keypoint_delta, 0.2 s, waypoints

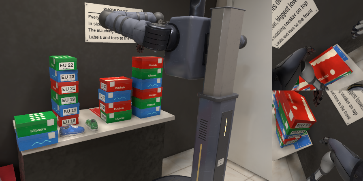R 278 143 1538, 5 99 11, -93 0 38, 96, tips 15 -25 116, 21 118 116, 4 120 117, -12 119 113, -27 112 96. L 79 86 1419, 3 100 -4, 57 -5 -82, 96, tips 15 25 116, 21 -119 116, 4 -119 117, -12 -120 114, -28 -115 94. Base. Camera 508, 1 23 97, 100 -4 0

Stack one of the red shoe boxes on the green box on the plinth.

R500500500t500500500i500500500m500500500r500500500l499502498 L500500499499500500500500501t500500500i500500501r500500500l500499499
